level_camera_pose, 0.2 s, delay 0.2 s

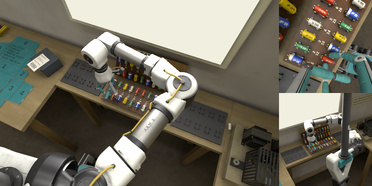R -152 847 440, 12 99 -10, -43 -4 -90, 46, tips 0 53 154, 15 8 199, -16 9 199. Base. Camera 873, -2 88 47, 100 2 0
R462712360512599490457496410046t500500500i500500500m500500500 B500500500

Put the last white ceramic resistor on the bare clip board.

R465707359513599490459496409047i500500501
